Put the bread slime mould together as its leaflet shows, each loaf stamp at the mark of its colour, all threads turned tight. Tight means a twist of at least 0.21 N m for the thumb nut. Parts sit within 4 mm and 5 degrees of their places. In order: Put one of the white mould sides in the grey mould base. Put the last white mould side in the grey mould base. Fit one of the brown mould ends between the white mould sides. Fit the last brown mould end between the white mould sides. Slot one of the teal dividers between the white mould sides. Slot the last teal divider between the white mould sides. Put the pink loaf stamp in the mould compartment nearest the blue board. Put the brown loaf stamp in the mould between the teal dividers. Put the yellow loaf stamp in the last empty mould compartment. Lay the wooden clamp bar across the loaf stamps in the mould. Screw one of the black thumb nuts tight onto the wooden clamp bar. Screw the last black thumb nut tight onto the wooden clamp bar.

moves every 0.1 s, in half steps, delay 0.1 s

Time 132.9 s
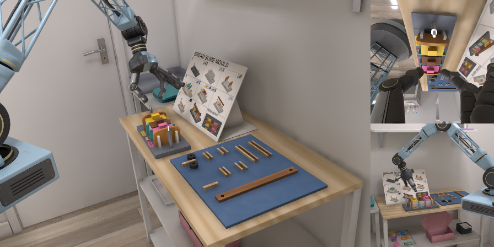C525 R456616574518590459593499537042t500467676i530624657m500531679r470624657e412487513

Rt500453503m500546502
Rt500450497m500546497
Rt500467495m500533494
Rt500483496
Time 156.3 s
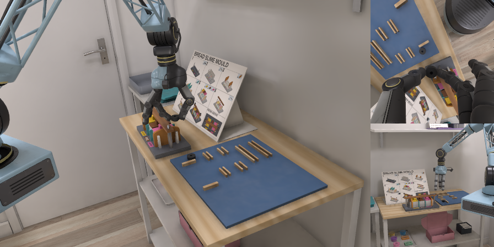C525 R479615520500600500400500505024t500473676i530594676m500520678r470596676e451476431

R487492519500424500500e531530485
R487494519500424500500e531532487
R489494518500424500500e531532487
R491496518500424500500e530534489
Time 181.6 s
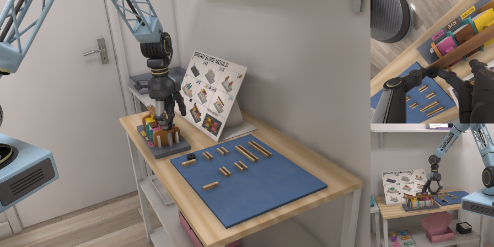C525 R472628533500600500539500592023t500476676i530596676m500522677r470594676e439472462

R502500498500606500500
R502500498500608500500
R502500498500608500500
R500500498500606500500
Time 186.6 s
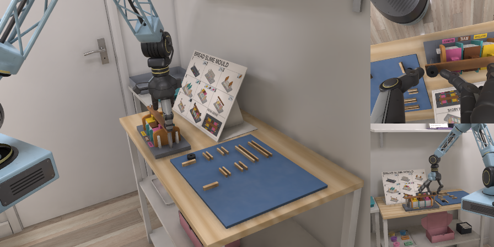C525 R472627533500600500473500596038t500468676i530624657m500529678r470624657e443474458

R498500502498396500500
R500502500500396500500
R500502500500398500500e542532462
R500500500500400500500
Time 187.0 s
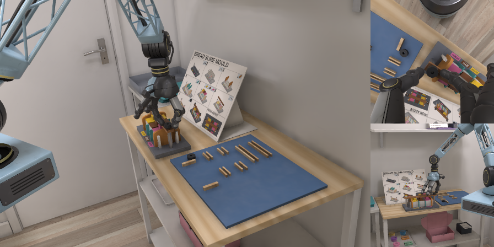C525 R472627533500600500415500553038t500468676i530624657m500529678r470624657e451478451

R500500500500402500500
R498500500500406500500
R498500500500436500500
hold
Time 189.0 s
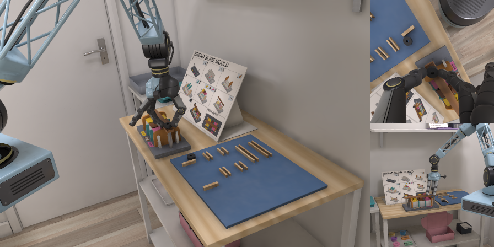C525 R472628533500600500405500530024t500476676i530621660m500523678r470620660e455481448

R500498500500604500500t500516494i500492506m500476491r500492506
R500498500500604500500i500492505r500492506
R500498500500604500500i500492505r500492505
R500498500500604500500i500492505r500492505e465480533
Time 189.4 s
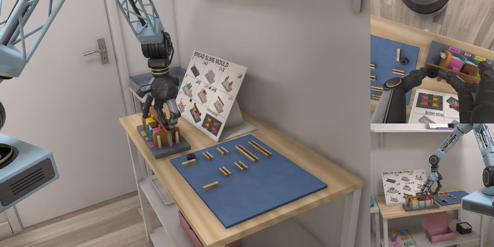C525 R472628533500600500450500586023t500476675i530610668m500522677r470611668e447476455

R500498500500604500500i500492505r500492505
R502498500500606500500i500492505r500492505
R500498500500608500500i500491504
R500498500500610500500
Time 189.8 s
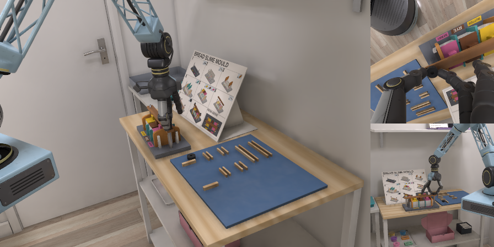C525 R472628533500600500522500597023t500476675i530601674m500522678r470601674e439472462

R500498500500608500500i500495502r500499500
R500498500500608500500
R500498498500608500500e467492531
R500498498500608500500r500497501
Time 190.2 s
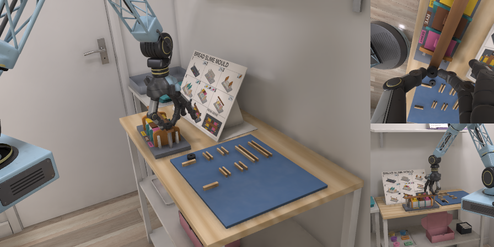C525 R472628533500600500589500546023t500476675i530595676m500522678r470599675e430469471

R500500498500608500500
R500500500500608500500
R500498500500610500500r500498501
R500498498500608500500e469498533
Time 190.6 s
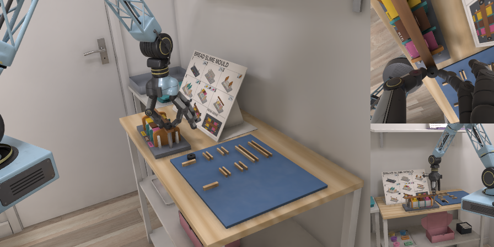C525 R472628533500600500596500470023t500476675i530595676m500522678r470596676e423468479

R500500498500608500500
R500500498500608500500
R500500500500608500500
R498500500500608500500
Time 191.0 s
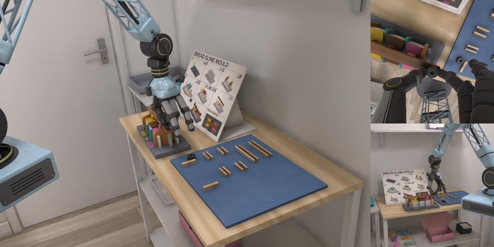C525 R472628533500600500556500417023t500476675i530595676m500522678r470595676e418468484

R498500500500608502500e471504531
R498500500500608502500
R500500500500610500500
R500500500498610500500
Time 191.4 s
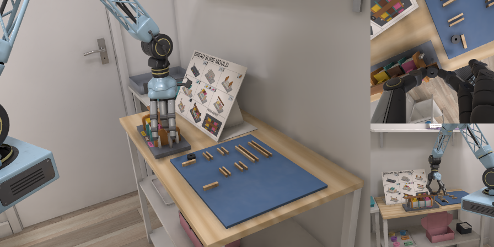C525 R472628533500600500482500402023t500476675i530595676m500522678r470595676e411469490

R500500500498598500500
R500500500500560500500e483504515
hold
R500500500500504500500
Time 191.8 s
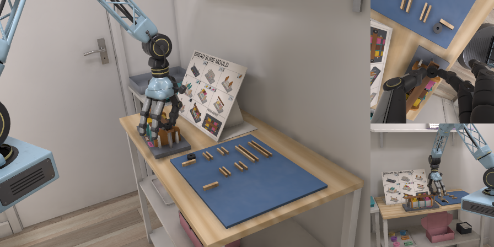C525 R472628533500600500432500426023t500476675i530595676m500522678r470595676e405470497

hold
hold
R500498500500498500500t500512496m500483494
Rt500503499m500495499
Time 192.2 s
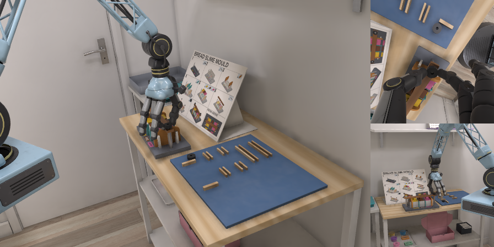C525 R472628533500600500432500427023t500476675i530595676m500522678r470595676e405470497

R498498500500498500500t500499500m500501500
R498498500500490500500
R498498500500456500500t500499500
R500498498500418500500m500501500
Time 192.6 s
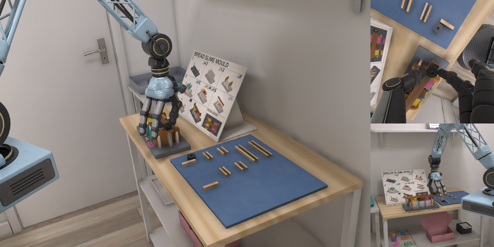C525 R471627533500600500437499423027t500474676i530595676m500524678r470595676e405470497

R502498498500398500500t500497500m500503500
R500500498502394500500t500495500i500511494m500506500r500511494
R500500500502392500500t500494500i500520489m500505500r500519490
R500500498500390500500t500497500i500520488m500503500r500520488e538494460
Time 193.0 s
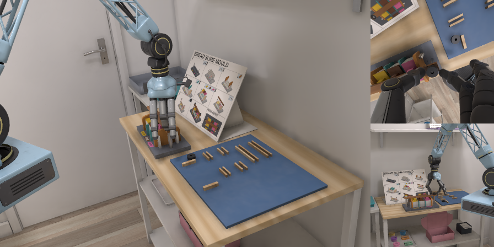C525 R471627533500600500503500400035t500470676i530600673m500528678r470600674e411469491

R502498500500390500500i500518488r500515489
R502498500500390500500i500512491r500506495
R502498498500390500500r500506495
R500500498500390500500i500503497
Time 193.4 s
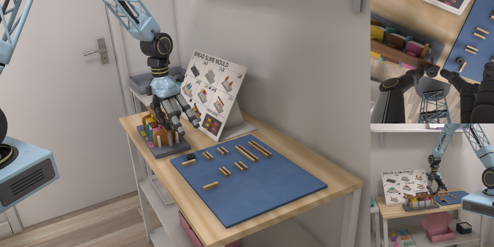C525 R472627533500600500573499432039t500468676i530622659m500530678r470615666e418468483

R500502500500390500500i500502498
R500500500500392500500r500505495e540504464
R500500500500394500500
R502500498500396500500
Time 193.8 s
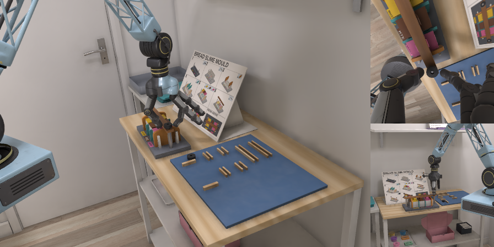C525 R472627533501600500600499503039t500468676i530624657m500530678r470616664e424468477

R500500500500394502500r500506495
R500500502500394502500r500506495
R502500500500396500500
R500504500500426500500r500505496
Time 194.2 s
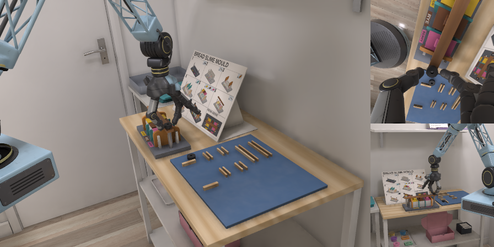C525 R472627533500600500571500570039t500468676i530624657m500530678r470618663e432469470

R500510500500466500500r500505496
R500512500r500505496
R500510500r500504496
hold
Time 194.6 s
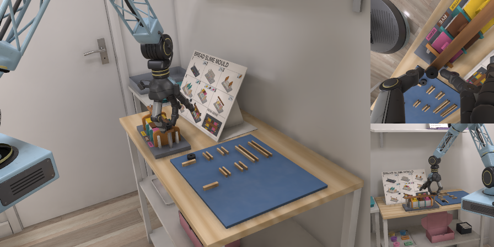C525 R472629533500600500552500586039t500468676i530624657m500530678r470623659e435471467

R500500500500500500500r500503497
hold
R500500500
Rt500501500m500499500r500503497
Rt500505500m500496500
Rm500495500
R500500500500502500500t500505500m500495500
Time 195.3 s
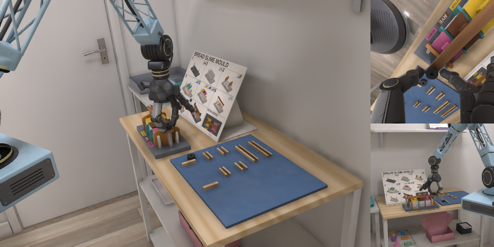C525 R472629533500600500552500585036t500469676i530624657m500528678r470621660e436471468

Rt500505500m500495500
R500500500500502500500t500501500m500498500
R500500500500502500500t500505498i500498502m500492497r500502498
R500500500500502500500t500506498i500496504m500491497r500501499
